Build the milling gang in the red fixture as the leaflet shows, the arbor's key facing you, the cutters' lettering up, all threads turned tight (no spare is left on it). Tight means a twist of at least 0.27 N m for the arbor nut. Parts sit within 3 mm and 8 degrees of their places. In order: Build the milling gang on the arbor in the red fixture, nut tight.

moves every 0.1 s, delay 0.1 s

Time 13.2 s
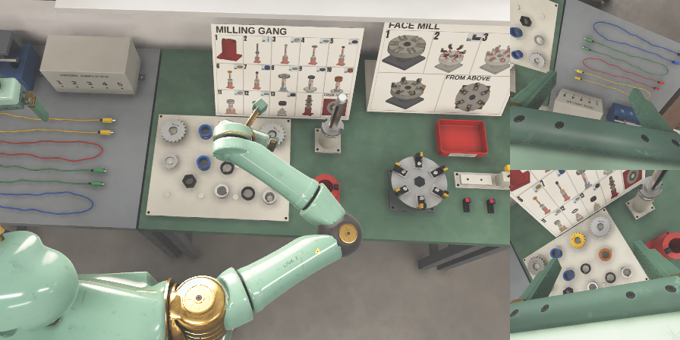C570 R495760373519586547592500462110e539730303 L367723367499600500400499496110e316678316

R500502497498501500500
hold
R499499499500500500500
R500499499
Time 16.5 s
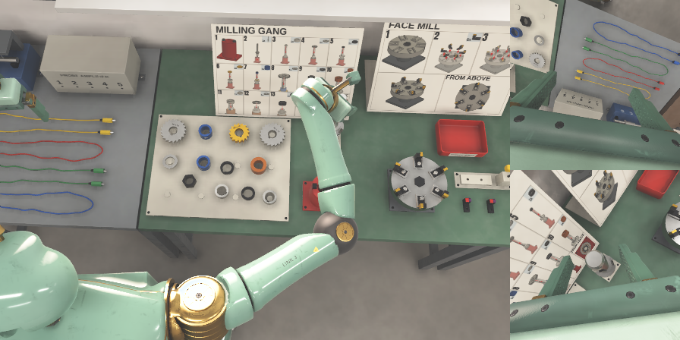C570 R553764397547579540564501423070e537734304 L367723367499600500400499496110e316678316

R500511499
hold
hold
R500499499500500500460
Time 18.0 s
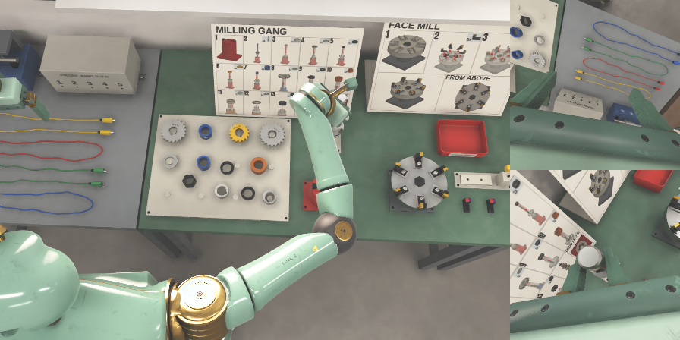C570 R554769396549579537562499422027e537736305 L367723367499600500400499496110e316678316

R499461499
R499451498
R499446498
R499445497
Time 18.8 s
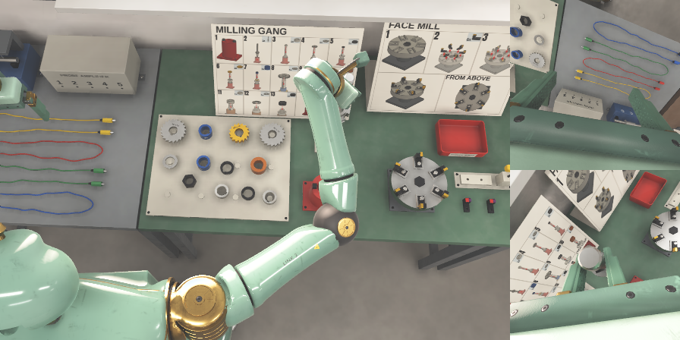C570 R552740393546580540566500425026e537727306 L367723368499600500400499496110e316678316

R491493449501481499500
R490494448500481499500
R489495447500481498500
R489495448500482498500e504472428
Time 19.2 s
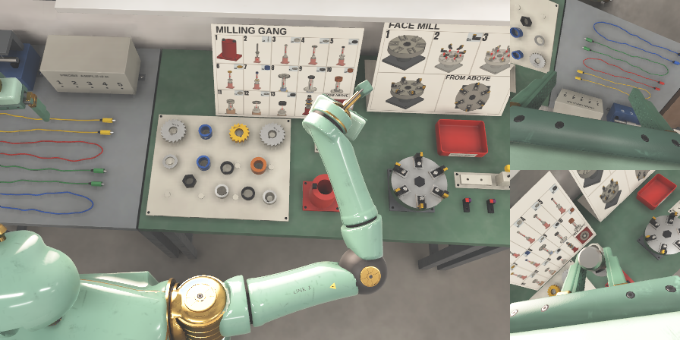C570 R549738373533579552583502444027e547721280 L367723367499600500400499496110e316678316

R491496455499484499500e498481442
R493499465500486500500e494486455
R496510479501492499500e495493468
R498511488e496496482
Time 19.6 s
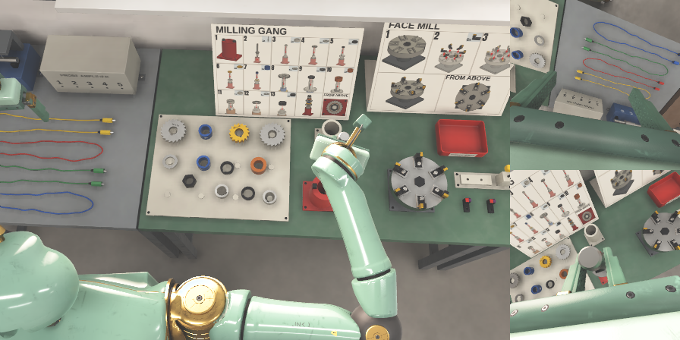C570 R545739355520579558594501466026e547711255 L367723367499600500400499496110e316678316

R498505493
R498497496500500500500
R498494497
R499494498
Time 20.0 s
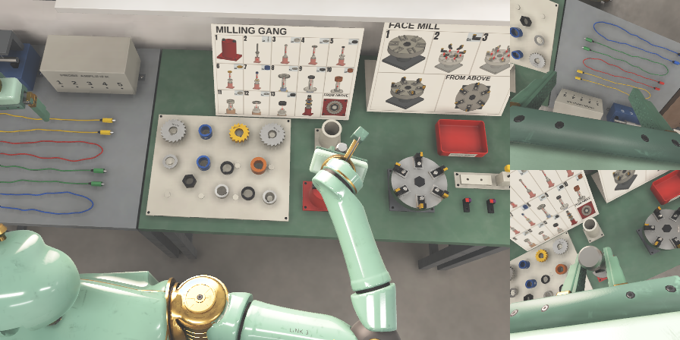C570 R545743353519579558595501468027e546710250 L367723367499600500400499496110e316678316

hold
hold
R498494497
R498493497
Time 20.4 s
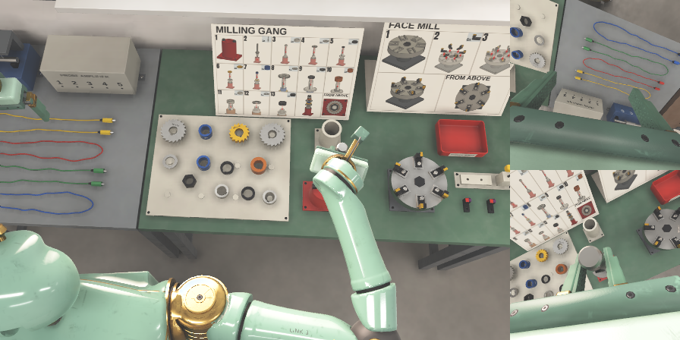C570 R545743353519579558595501468027e546710250 L367723367499600500400499496110e316678316

R498493497
hold
hold
hold
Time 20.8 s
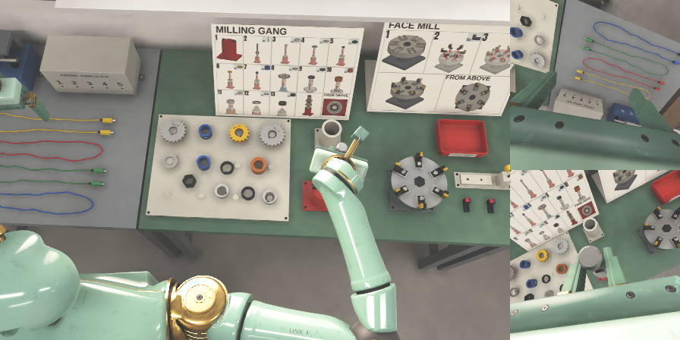C570 R545743353519579558595501468027e546710250 L367723367499600500400499496110e316678316

R498508498
R498521498
R498531498
R499533498
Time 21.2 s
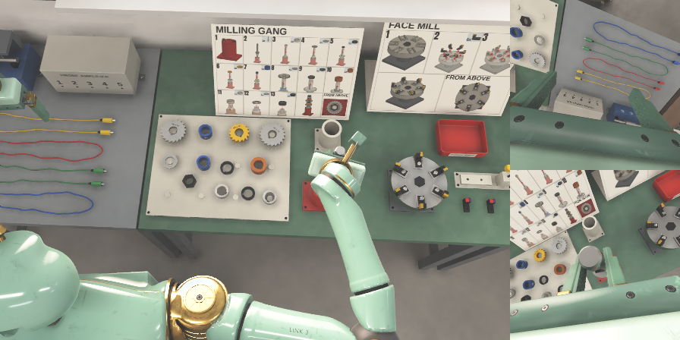C570 R545750353519579559595501468026e546710249 L367723367499600500400499496110e316678316

R498532497
R498527497
R498518497e501505502
R497510497
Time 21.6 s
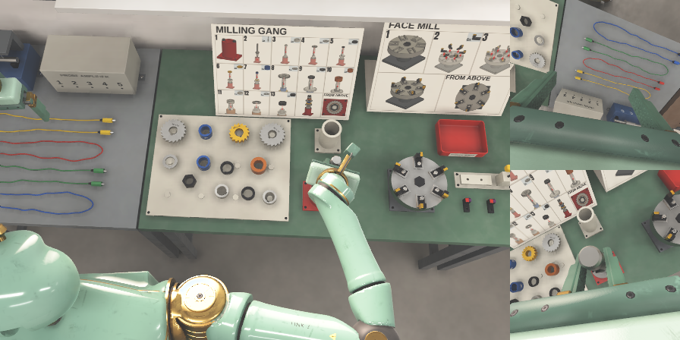C570 R545765353520579558595500468026e546711250 L367723367499600500400499496110e316678316

R498505497
R497508497
R498509498
hold
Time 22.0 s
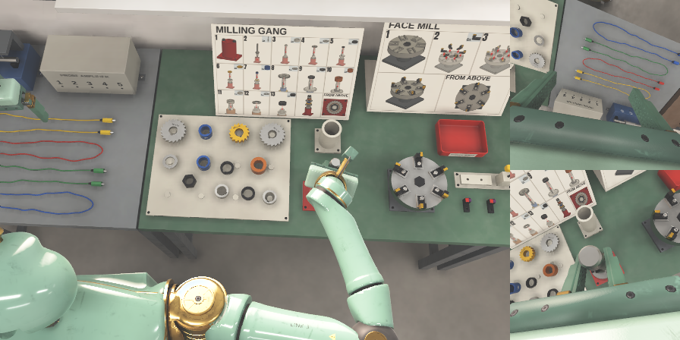C570 R545766352521578560595500468027e546712250 L366723367499600500400499496110e316677316

hold
R498508499499497501500
R498507499499495501500
hold
hold
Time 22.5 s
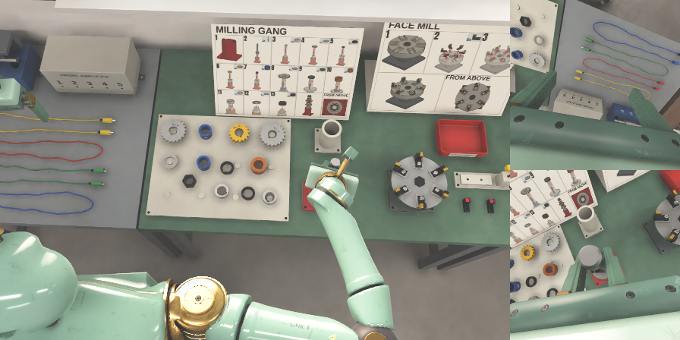C570 R545766353519577560596500470027e546712249 L367723367499600500400499496110e316678316

hold
R498507498498501501500
R498507498498504501500
R498507498498505501500
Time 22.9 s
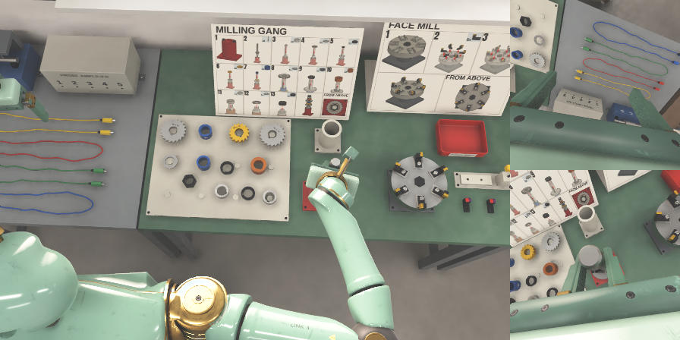C570 R545766353519578560595500470027e546712249 L367723367499600500400499496110e316678316

R498507498499505501500
hold
hold
hold
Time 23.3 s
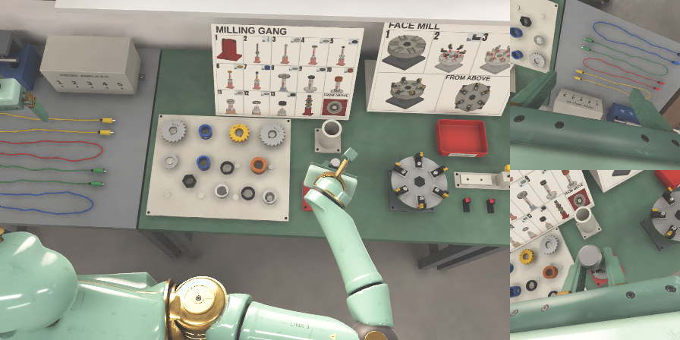C570 R545766352522577559594500465026e546712250 L367723367499600500400499496110e316678316

R498507499498497501500
R498507499498493501500
R497507499498491501500
R498507499498491501500
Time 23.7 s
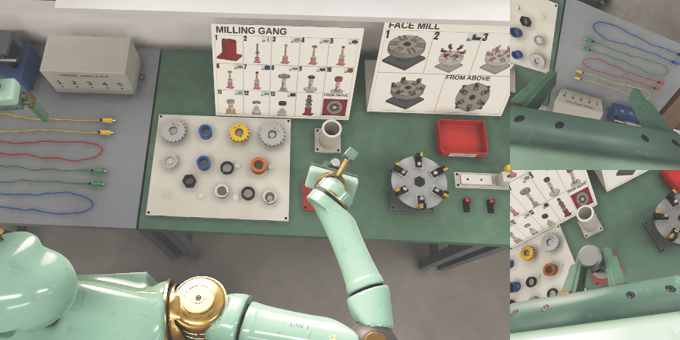C570 R545766352519577560595500470026e546711249 L367723367499600500400499496110e316678316

hold
R498506498
hold
hold
R498506498499502501500
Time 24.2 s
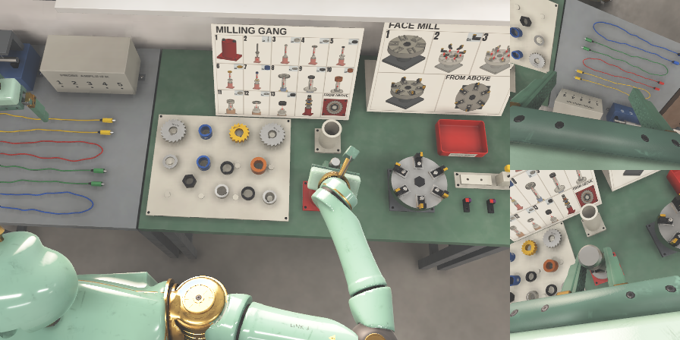C570 R545766353515578561597500476027e546711249 L367723367499600500400499496110e316678316

R498506498499505501500
R498506498499508501500
R499506499498510501500
R499506499498509501500
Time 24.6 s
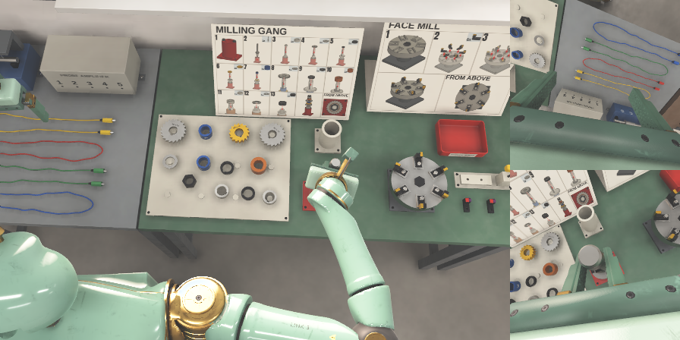C570 R545766352520578560595500468026e546711249 L367723367499600500400499496110e316678316

R498506499499507501500
hold
hold
hold
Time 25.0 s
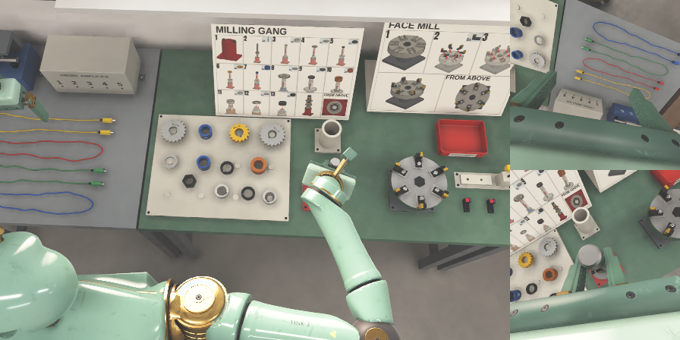C570 R545766352525577558592500461027e547711251 L367723367499600500400499496110e316678316

R498500498
R498494498
R498491499499497501500
R498489499500494501500
R498490498501493501500e499503493
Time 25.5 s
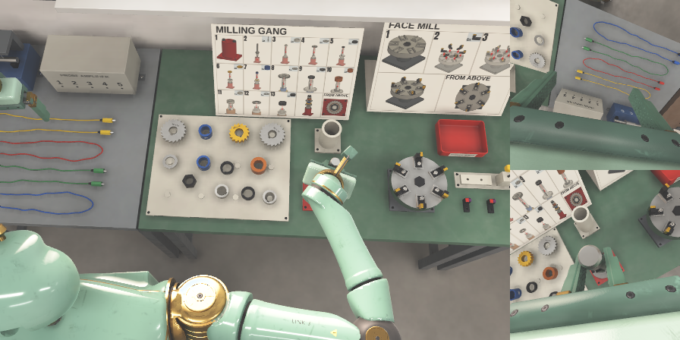C570 R545766353523579557593500462027e547711251 L367723367499600500400499496110e316678316

R498493498502494500500e498503496
R498494498501496500500
hold
hold
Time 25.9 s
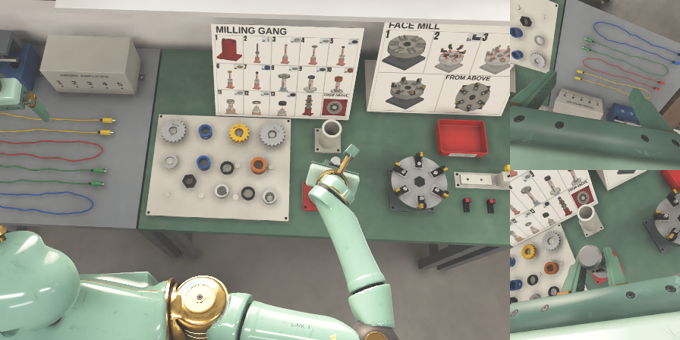C570 R545765352518579559595500470027e546712249 L367723367499600500400499496110e316678316

hold
R499497498501498500500
R499499498501496500500
R498501498
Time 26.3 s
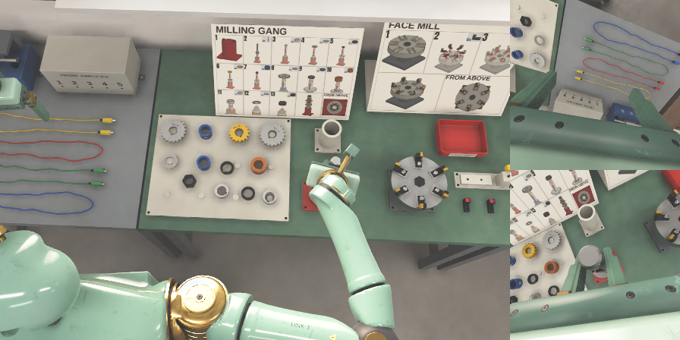C570 R545765353517579559596500471027e546712249 L367723367499600500400499496110e316678316

R498503498
R498504498
R498503498
hold
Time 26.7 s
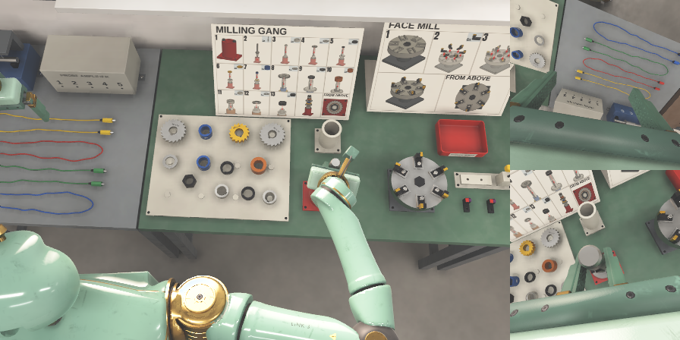C570 R545768353516579560596500474027e546712249 L367723367499600500400499496110e316678316

R497497497
hold
R498497498
R498500499500500501523
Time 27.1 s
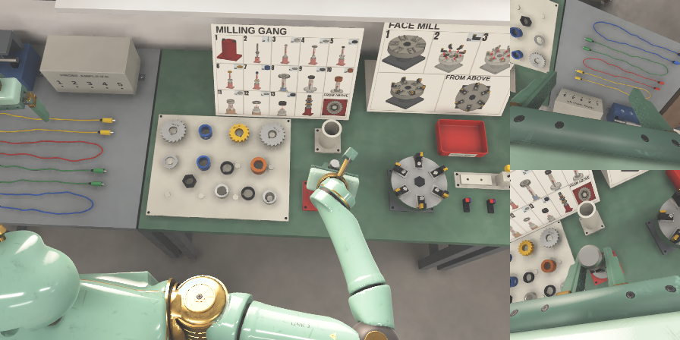C570 R545769352516578560596500474027e546712249 L367723367499600500400499496110e316678316

R498499499
R499496499
R500485499
R500473499499500500509
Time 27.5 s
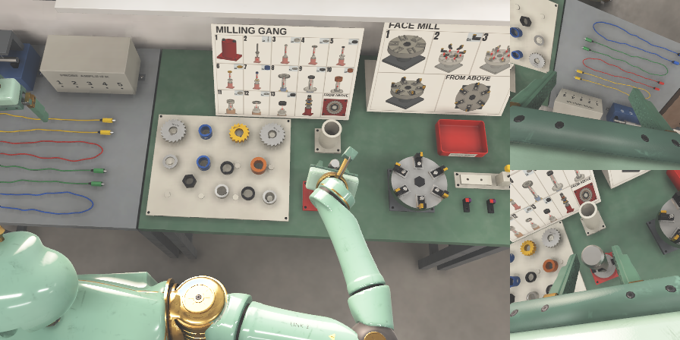C570 R544767352516579560596501474050e546712249 L367723367499600500400499496110e316678316

R498460500
R493455502500502500500e501500504
R477469509501508499500
R462489516502514499500
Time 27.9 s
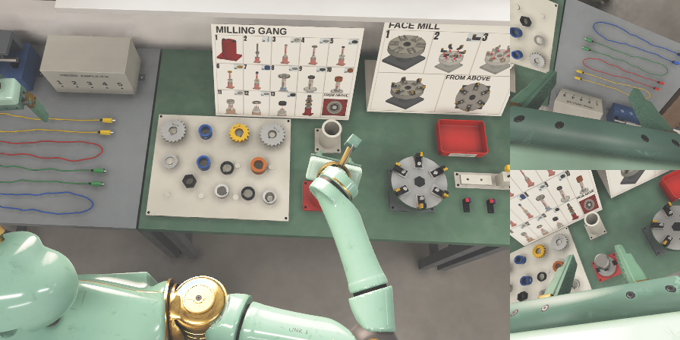C570 R542750353518579559596500471059e546710249 L367723367499600500400499496110e316678316

R457503519502518499500
R461512517502519498500
R470527514503518498500
R477541511503517499500
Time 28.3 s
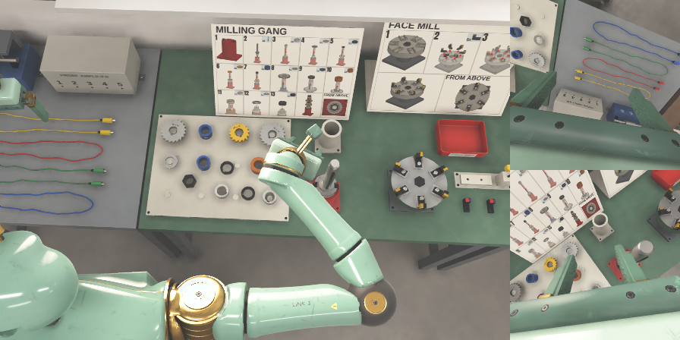C570 R525753361535576555585499448059e548717269 L367723367499600500400499496110e316678316

R482549504502516499500
R484551498502515499500
R484551491502514498500
R483551486502513498500e488528523
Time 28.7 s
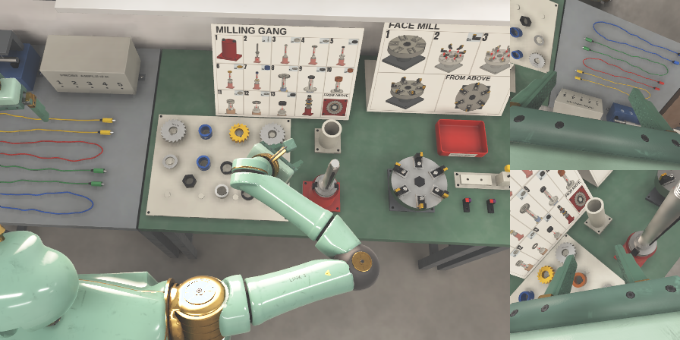C570 R518774362548573548571499430059e546730286 L367723367499600500400499496110e316678316

R483550482502514499500
R483549481502514499500
R485550481501514499500
R487549483501514499500
